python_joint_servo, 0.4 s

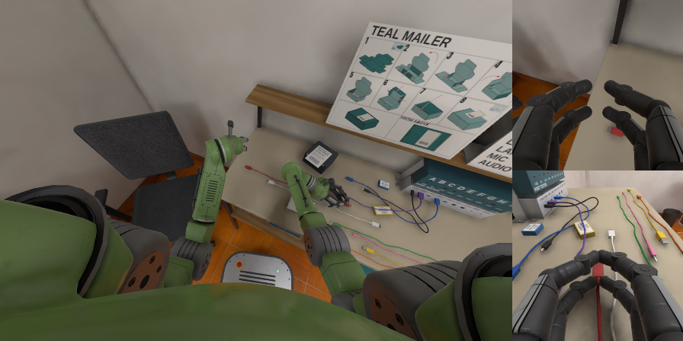R joints -15 -10 58 30 60 146 -35, 419 -320 49, -23 -91 -34, -97 24 0, 0, tips 18 -3 146, 18 6 147, -18 9 148, -18 -9 148. L joints -7 -26 54 92 151 86 -110, 585 157 161, 74 -2 -67, -2 -100 1, 13, tips 18 15 146, 18 -14 147, -18 -14 147, -18 14 147. Torso joints 704. Base. Camera 101 9 736, 52 7 -85, 13 -99 0
right.servo_j([-0.263, -0.183, 1.006, 0.529, 1.039, 2.543, -0.611])
right.gripper.move(0.000)
right.move_thumb(0.018, -0.003, 0.146)
right.move_index(0.018, 0.006, 0.147)
right.move_middle(-0.018, 0.009, 0.148)
right.move_ring(-0.018, -0.009, 0.148)
left.servo_j([-0.113, -0.453, 0.939, 1.614, 2.636, 1.500, -1.917])
left.gripper.move(0.013)
left.move_thumb(0.018, 0.015, 0.146)
left.move_index(0.018, -0.014, 0.147)
left.move_middle(-0.018, -0.014, 0.147)
left.move_ring(-0.018, 0.014, 0.147)
torso.move(0.704)
base.move(0.000, 0.000, 0.000)

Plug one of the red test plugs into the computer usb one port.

right.servo_j([-0.147, -0.335, 1.121, 0.670, 0.995, 2.302, -0.659])
right.move_thumb(0.018, 0.027, 0.126)
right.move_index(0.018, -0.038, 0.114)
right.move_middle(-0.018, -0.035, 0.115)
right.move_ring(-0.018, 0.035, 0.114)
left.move_thumb(0.018, 0.015, 0.147)
left.move_index(0.018, -0.015, 0.147)
left.move_middle(-0.018, -0.015, 0.147)
left.move_ring(-0.018, 0.015, 0.147)
